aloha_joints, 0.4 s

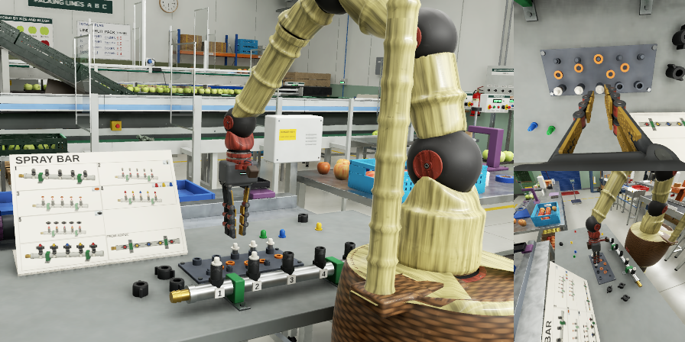R joints -14 16 34 92 0 38 15, 563 135 941, 0 0 -100, 1 100 0, 22. Torso joints 265. Base. Camera -601 763 1337, 85 -50 -18, -50 -87 4
[-0.247, 0.277, 0.598, 1.609, -0.002, 0.656, 0.257, 0.17, 0.265, 0.000, 0.000, 0.000]

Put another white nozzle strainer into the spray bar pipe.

[-0.248, 0.285, 0.602, 1.605, -0.003, 0.646, 0.258, 0.17, 0.265, 0.000, 0.000, 0.000]
